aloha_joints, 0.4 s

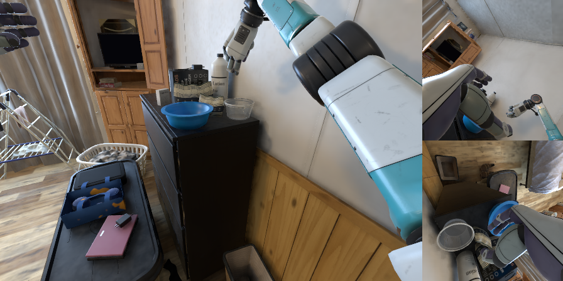R joints 115 33 -58 30 -112 98 51, 694 -443 234, 69 -44 -58, -12 72 -68, 40, tips 15 20 122, 24 75 123, 6 75 123, -9 31 78, -18 32 70. L joints 57 14 0 112 73 -62 62, 534 65 311, -2 -100 4, -93 1 -37, 93, tips 15 10 122, 21 -103 119, 4 -105 123, -13 -106 119, -28 -101 98. Torso joints 353. Camera 139 -43 276, 79 -41 -45, -46 -89 0
[1.001, 0.248, -0.001, 1.953, 1.272, -1.081, 1.074, 1.00, 0.015, 0.010, 0.122, 0.021, -0.103, 0.119, 0.004, -0.105, 0.123, -0.013, -0.106, 0.119, -0.028, -0.101, 0.098, 2.013, 0.580, -1.020, 0.528, -1.956, 1.702, 0.897, 0.43, 0.015, 0.020, 0.122, 0.024, 0.075, 0.123, 0.006, 0.075, 0.123, -0.009, 0.031, 0.078, -0.018, 0.032, 0.070, 0.353]

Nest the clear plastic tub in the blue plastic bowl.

[0.999, 0.248, -0.001, 1.954, 1.273, -1.080, 1.073, 1.00, 0.015, 0.010, 0.122, 0.021, -0.103, 0.119, 0.004, -0.105, 0.123, -0.013, -0.106, 0.119, -0.028, -0.101, 0.098, 1.817, 0.774, -0.935, 0.889, -1.987, 1.457, 1.534, 0.43, 0.015, 0.019, 0.122, 0.024, 0.075, 0.123, 0.006, 0.075, 0.123, -0.009, 0.032, 0.077, -0.018, 0.032, 0.071, 0.353]
